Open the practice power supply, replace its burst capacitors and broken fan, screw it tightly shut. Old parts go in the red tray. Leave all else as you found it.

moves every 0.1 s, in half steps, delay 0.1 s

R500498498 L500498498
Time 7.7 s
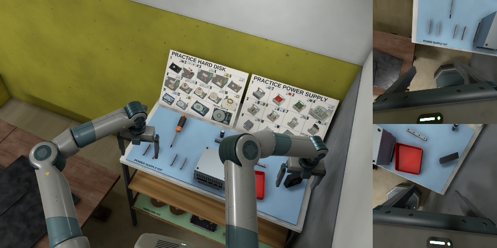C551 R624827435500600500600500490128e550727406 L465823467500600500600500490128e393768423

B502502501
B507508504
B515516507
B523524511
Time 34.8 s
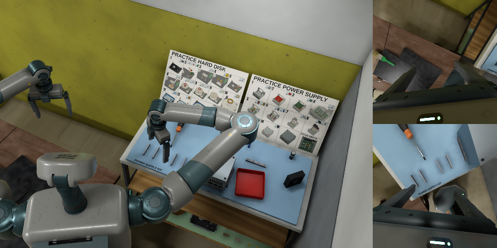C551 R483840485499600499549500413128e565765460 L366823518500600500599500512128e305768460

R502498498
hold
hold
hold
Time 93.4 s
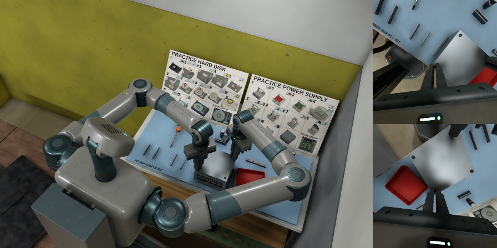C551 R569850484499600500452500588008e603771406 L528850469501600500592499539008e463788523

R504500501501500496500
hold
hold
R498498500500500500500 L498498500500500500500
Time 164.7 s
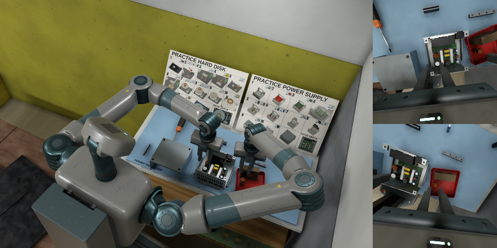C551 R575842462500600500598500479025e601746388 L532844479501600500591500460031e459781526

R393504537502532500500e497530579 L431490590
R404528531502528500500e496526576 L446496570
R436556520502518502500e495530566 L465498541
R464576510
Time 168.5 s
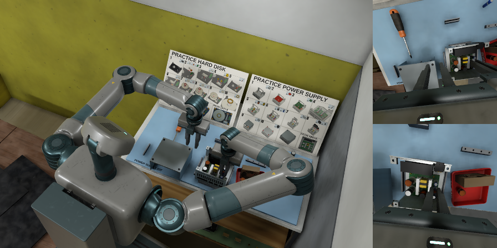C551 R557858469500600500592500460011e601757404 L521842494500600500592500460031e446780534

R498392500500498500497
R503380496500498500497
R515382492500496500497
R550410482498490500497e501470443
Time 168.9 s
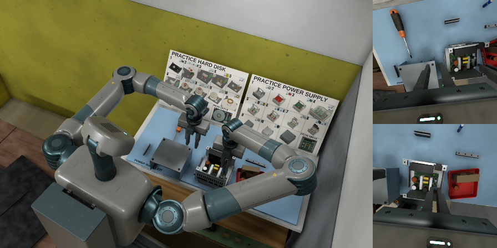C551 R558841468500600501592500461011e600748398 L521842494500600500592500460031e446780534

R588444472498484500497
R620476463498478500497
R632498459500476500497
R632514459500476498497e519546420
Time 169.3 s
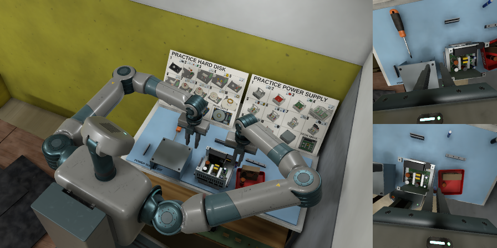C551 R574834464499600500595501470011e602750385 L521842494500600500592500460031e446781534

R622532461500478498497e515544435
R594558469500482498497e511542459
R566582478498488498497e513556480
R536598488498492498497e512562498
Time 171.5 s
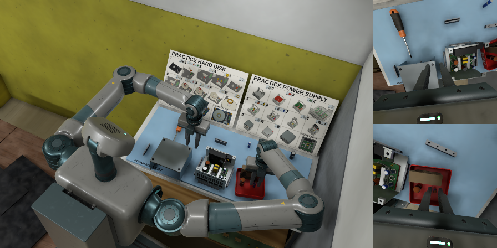C551 R593863458500600500598500482022e606768378 L521842494500600500592500460031e446781534

R498476500
R498452500
R498422500e495468491
R497404504
R498400524500504498500
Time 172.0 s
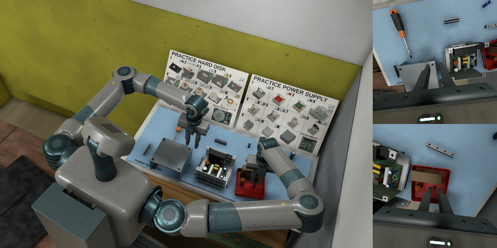C551 R593856458500600500598500482022e606765376 L521842494500600500592500460031e446781534

R498408552500506500500
R498436587500510500500
R500464613498514500503
R499484630498516500500e480478637
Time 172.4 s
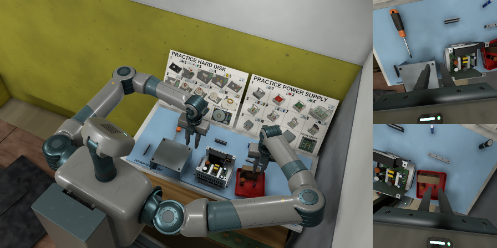C551 R593843466500600500598500479022e604759386 L521842494500600500592500460031e446781534

R500494638500516498500e473482643
R498496639500516498500
R500498640502516498500
R500498638502518498500
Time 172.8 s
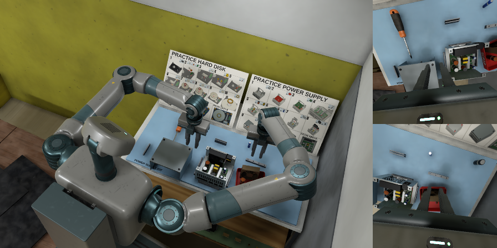C551 R594842488500600499596500470025e600757408 L521842494500600500592500460031e446781534

R500502636502516498500
R499522617502514498500
R499542595502512498500e459538601
R498556561e472540570
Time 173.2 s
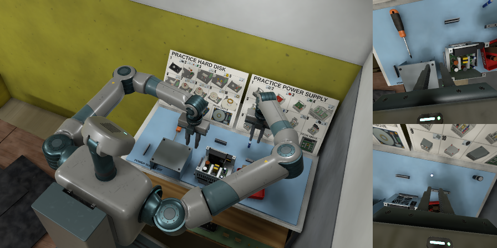C551 R594844508500600499593500462025e593760426 L521842494500600500592500460031e446780534

R499556530e483532544
R498540510e492524523
hold
hold
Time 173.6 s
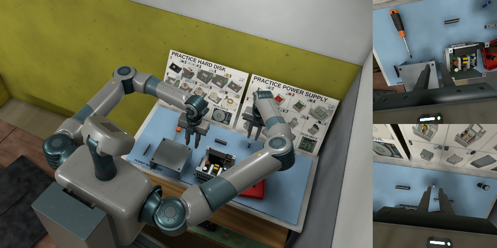C551 R594852514500600500592500460025e592764431 L521842494500600500592500460031e446780534

hold
R498498498500500500500
hold
hold
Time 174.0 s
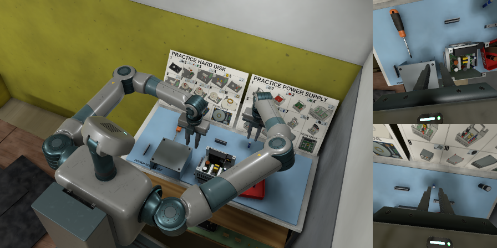C551 R594853514500600500592500460025e592764431 L521842494500600500592500460031e446780534

hold
hold
R494514499
R494532501
R492548501
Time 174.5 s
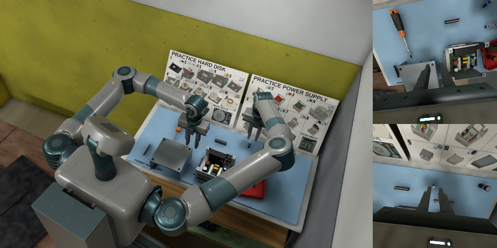C551 R594854514500600500592500460025e592765431 L521842494500600500592500460031e446780534

R494552501500498500500
R494548499
R494540499
R496526499
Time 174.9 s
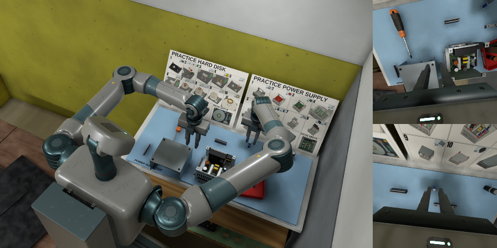C551 R594862514500600500592500461025e592770432 L521842494500600500592500460031e446780534

hold
hold
hold
hold
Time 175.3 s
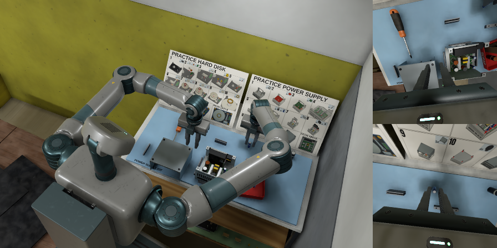C551 R593865514500600500592500461025e592771432 L521842494500600500592500460031e446780534

R496496499500500500483
hold
hold
hold
R498484500
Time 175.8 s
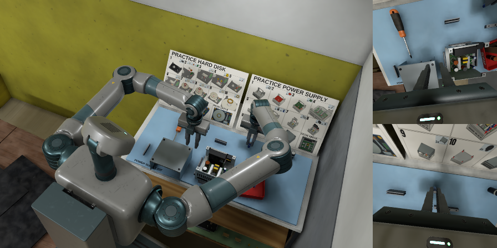C551 R593865514500600500592500461011e592771432 L521842494500600500592500460031e446780534

R498462500500500500497
R498432500500500500497e496468497
R496406497500500500497e495450495
R495390495500500500497
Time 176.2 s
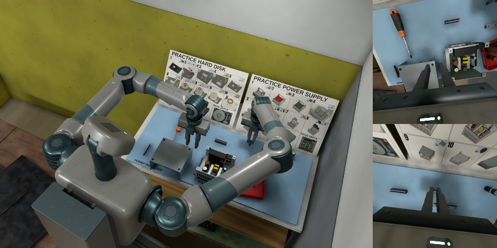C551 R593857514500600500592500461011e592767431 L521842494500600500592500460031e446780534

R492380489500500500497
R476390472500500500497
R454412444500500500497e514446450
R434442418500500500497e521452433
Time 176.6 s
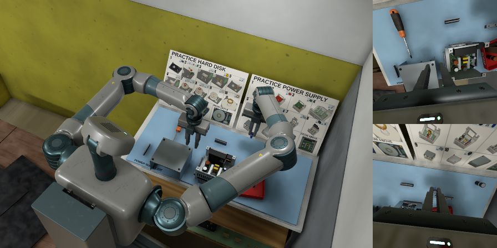C551 R591840511500600500592500461011e593757426 L521842494500600500592500460031e446780534

R419468398500500500497e524460425
R411486388500500500497
R405494385498502500497
R404498383498502502497
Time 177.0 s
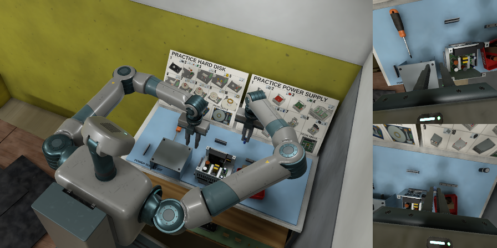C551 R578836495501600501592500461011e597751413 L521842494500600500592500460031e446781534

R406498383498500502497e517486436
R406500383498500502497
R409500388500500502497
R422508404498500502497
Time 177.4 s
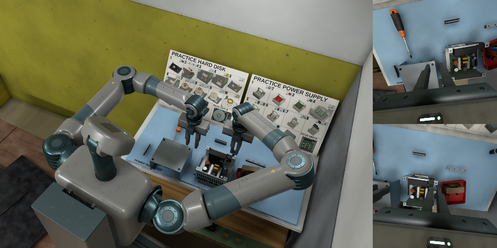C551 R564836477501600501592499460011e599749402 L521842494500600500592500460031e446780534

R444522432498500502497
R468528462498500502497
R483524483498500502497
R491512492500500502497
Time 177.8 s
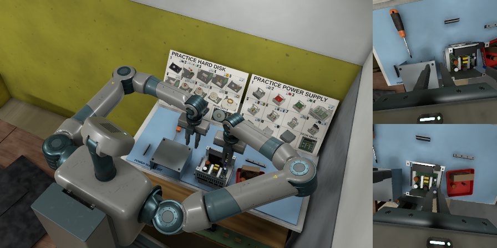C551 R557840469500600500592500460011e600750399 L521842494500600500592500460031e446781534

R494502497500500500497
R496498497500500500497
R498496500500500500497
R498498500500500500497
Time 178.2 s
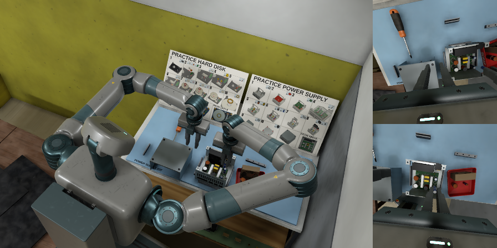C551 R557840468500600500592500460011e601751399 L521842494500600500592500460031e446780534

R498498500500500500497
R498498500500500500497
R496498499500500500497
R496498499500500500497
R496498499500500500497
R498498500500500500497
R498508500500500498497
R498528498499500496497e497506518
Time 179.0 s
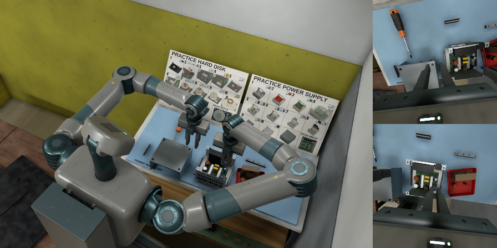C551 R557840469500600500592500460011e601751399 L521842494500600500592500460031e446780534

R498552498497500495497e497516530
R498572498499500496497
R498580498498500498497
R498578498500500500497
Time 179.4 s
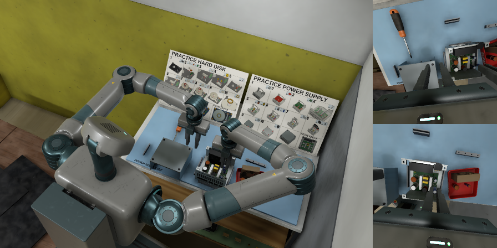C551 R557850469502600499592498460011e601754403 L521842494500600500592500460031e446780534

R498566498500500500497
R498548500500500500497
R498532502500498498497
R496522499500500500497
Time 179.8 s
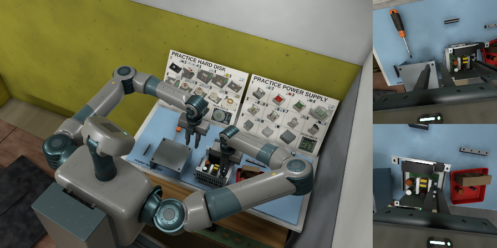C551 R557859468502600498592498460011e601759405 L521842494500600500592500460031e446780534

R496514499502500500497
R496508499502500500497
hold
R498500498500500500497
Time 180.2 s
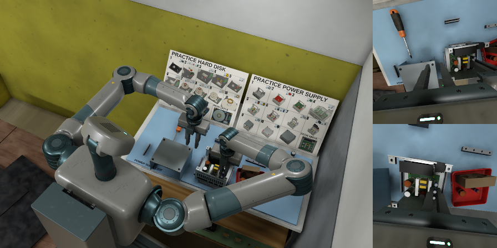C551 R557861469502600499592498461011e602761406 L521842494500600500592500460031e446780534

R498500498498500500497
R498500498498500500497
R498500498500500500497
R498502498500500500497
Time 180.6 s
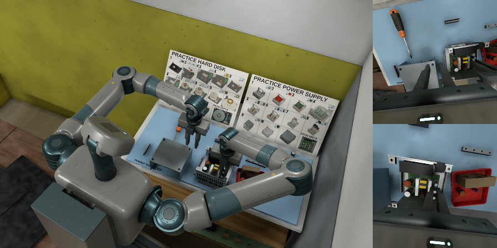C551 R557861469502600499592498461011e601761406 L521842494500600500592500460031e446780534

R496506499500500500497
R496510499500500500497
R496514499
R498516498500500500497
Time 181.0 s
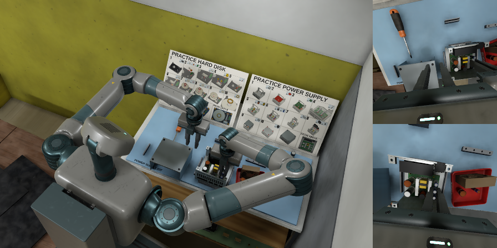C551 R557861469502600499592498461010e602761406 L521842494500600500592500460031e446780534

R498518498498500500497
R498518498498500500497e498508512
Re498504510
R498516498
